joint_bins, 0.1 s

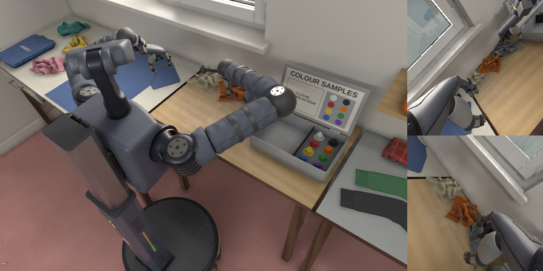R joints 105 33 -106 106 67 -58 62, 563 -57 160, 0 0 -100, 94 35 0, 37, tips 15 11 125, 16 83 126, 6 44 75, -10 40 66, -21 39 60. L joints 80 70 -53 131 81 -86 42, 436 238 259, 0 0 -100, -95 30 0, 49, tips 15 -15 125, 24 -79 126, 6 -79 126, -10 -40 66, -22 -39 60. Torso joints 600. Base. Camera -259 -649 1006, 47 47 -75, 61 -79 -11

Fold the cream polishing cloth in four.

125 120 128 120 127 132 127 86 128 132 128 128 123 128 128 128 127 128 128 128 128 128 128 126 132 129 126 131 132 119 130 128 128 128 128 128 128 128 128 128 128 128 128 128 128 128 128 128 128 128
